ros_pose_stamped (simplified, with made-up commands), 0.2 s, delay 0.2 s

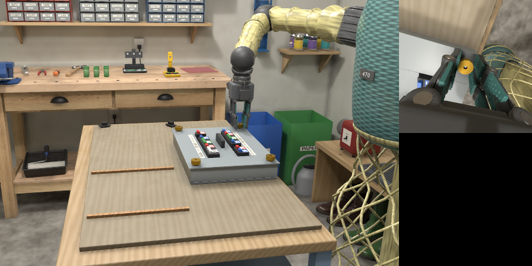R 440 -354 89, 0 1 -100, -99 13 0, 25. Base. Camera 1054 1020 528, -30 -90 -31, -95 31 2
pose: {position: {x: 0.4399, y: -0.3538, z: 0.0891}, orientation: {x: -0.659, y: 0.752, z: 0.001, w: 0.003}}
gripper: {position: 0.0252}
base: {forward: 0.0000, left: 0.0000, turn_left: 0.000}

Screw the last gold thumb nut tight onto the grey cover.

pose: {position: {x: 0.4391, y: -0.3538, z: 0.0888}, orientation: {x: -0.722, y: 0.692, z: 0.002, w: 0.003}}
gripper: {position: 0.0353}
